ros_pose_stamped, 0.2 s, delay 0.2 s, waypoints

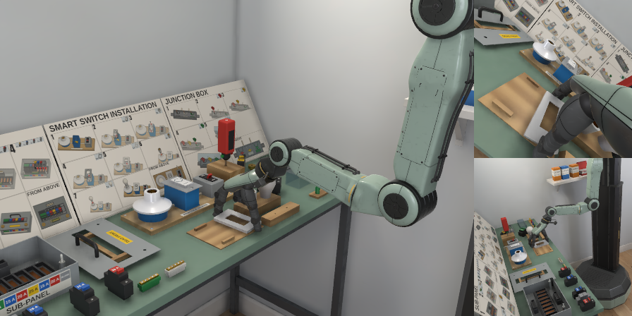R 516 -256 822, 5 -3 -100, 90 -43 6, 115, tips 19 -14 147, 31 122 150, 9 126 150, -13 49 79. Base. Camera 292 1089 1518, 16 -92 -35, -98 -17 2
pose: {position: {x: 0.5163, y: -0.2558, z: 0.8225}, orientation: {x: 0.846, y: 0.532, z: 0.014, w: 0.024}}
gripper: {position: 0.1152}
thumb: {thumb_x: 0.0193, thumb_y: -0.0137, thumb_z: 0.1473}
index: {index_x: 0.0306, index_y: 0.1223, index_z: 0.1501}
middle: {middle_x: 0.0085, middle_y: 0.1255, middle_z: 0.1498}
ring: {ring_x: -0.0134, ring_y: 0.0487, ring_z: 0.0795}
base: {forward: 0.0000, left: 0.0000, turn_left: 0.000}

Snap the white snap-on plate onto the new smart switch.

pose: {position: {x: 0.5160, y: -0.2554, z: 0.8215}, orientation: {x: 0.847, y: 0.531, z: 0.014, w: 0.024}}
gripper: {position: 0.1148}
thumb: {thumb_x: 0.0194, thumb_y: -0.0131, thumb_z: 0.1477}
index: {index_x: 0.0306, index_y: 0.1258, index_z: 0.1497}
middle: {middle_x: 0.0085, middle_y: 0.1257, middle_z: 0.1498}
ring: {ring_x: -0.0133, ring_y: 0.0487, ring_z: 0.0791}
base: {forward: -0.0001, left: 0.0000, turn_left: 0.001}
